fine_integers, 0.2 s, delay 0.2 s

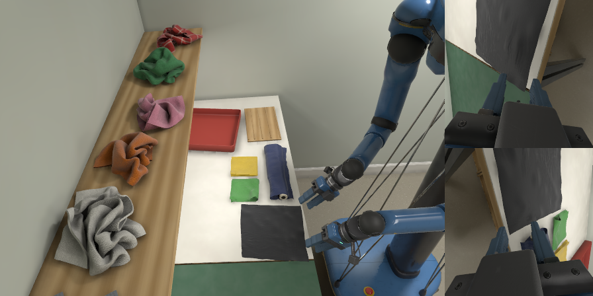R 403 17 809, 70 10 -70, 71 0 71, 40. L 410 205 808, 69 -10 -71, -72 0 -70, 41. Base. Camera 643 807 1855, 6 -73 -68, -100 -1 -8
40343,1697,80858,17538,18233,8318,4034,41039,20491,80845,-17589,18399,-8206,4108,0,0,0

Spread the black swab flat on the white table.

45892,2923,80775,17707,18081,7636,4034,47198,19516,80861,-17636,18075,-7752,4108,1,1,0
